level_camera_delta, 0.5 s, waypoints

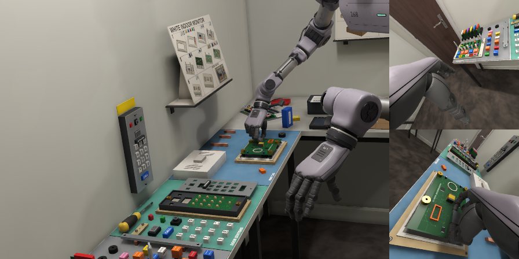R 200 675 1857, 0 100 0, -58 0 -81, 16, tips 15 24 109, 23 66 110, 5 45 63, -12 43 55, -28 40 51. L 204 483 909, 0 100 0, 93 0 36, 96, tips 15 12 123, 26 -105 124, 5 -106 125, -16 -106 122, -40 -102 103. Base. Camera 706, -3 30 95, 99 11 0

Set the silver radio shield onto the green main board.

R500491501500500500507t500495500i501507499m500498507r500497507l501498505 B500500500
